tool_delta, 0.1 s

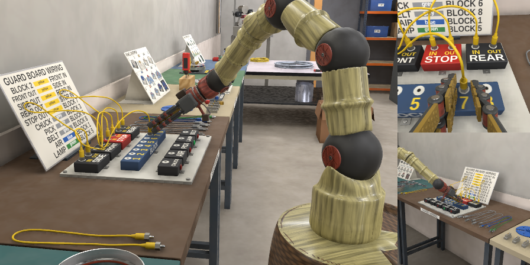R -150 385 1489, -79 60 12, 14 -1 99, 24. Base. Camera 1322, 0 27 96, 100 -1 0

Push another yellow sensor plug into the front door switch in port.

R506500475 B500500500
